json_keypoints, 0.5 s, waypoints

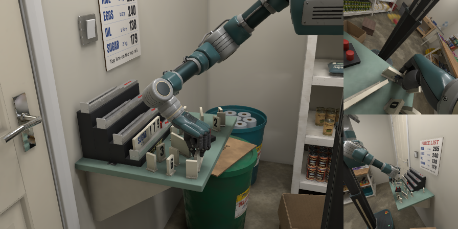R 334 71 840, -7 0 -100, -100 -1 7, 0, tips 15 33 124, 17 52 126, 7 43 71, -10 40 64, -21 39 58. Base. Camera 128 951 1331, 29 -88 -37, -95 -30 -4
{"arm": {"points": [342.0, 71.4, 959.9, 343.6, 70.9, 839.5, 323.7, 70.7, 840.9], "thumb": [14.9, 33.5, 124.0], "index": [16.6, 52.5, 125.5], "middle": [6.6, 43.3, 71.2], "ring": [-9.6, 40.3, 63.7], "little": [-21.1, 39.5, 57.7]}, "base": [0.0, 0.0, 0.000]}

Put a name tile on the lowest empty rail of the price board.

{"arm": {"points": [343.3, 68.4, 980.3, 345.1, 69.0, 859.9, 325.1, 69.1, 861.3], "thumb": [16.7, 44.6, 120.3], "index": [18.6, 40.7, 120.9], "middle": [6.6, 43.4, 66.5], "ring": [-9.6, 40.2, 58.7], "little": [-20.6, 39.5, 53.8]}, "base": [0.1, 0.0, 0.000]}
